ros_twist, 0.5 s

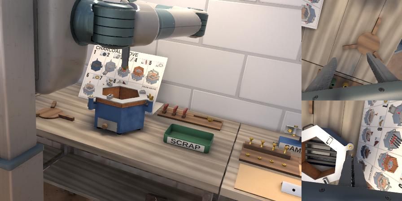R 604 -28 238, 0 -1 -100, 100 0 0, 3. L 454 261 187, 0 0 -100, -87 -50 0, 82. Base. Camera -647 -620 589, 88 31 -35, 37 -92 11

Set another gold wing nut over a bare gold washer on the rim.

right_twist: {linear: {x: -0.005, y: 0.010, z: 0.002}, angular: {x: 0.00, y: 0.00, z: 0.00}}
right_gripper: {position: 0.000}
left_twist: {linear: {x: 0.000, y: 0.000, z: 0.000}, angular: {x: 0.00, y: 0.00, z: 0.00}}
left_gripper: {position: 0.082}
cmd_vel: {linear: {x: 0.000, y: 0.000}, angular: {z: 0.000}}
